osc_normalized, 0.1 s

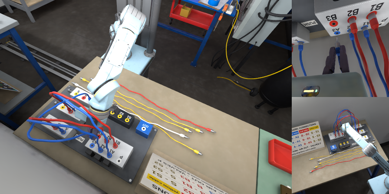R 721 292 119, 58 4 -81, -3 100 2, 12. Camera 833 500 665, -54 -17 -82, -43 90 9

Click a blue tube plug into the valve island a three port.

[0.011, -0.003, -0.014, 0.000, 0.000, 0.000, 0.79]
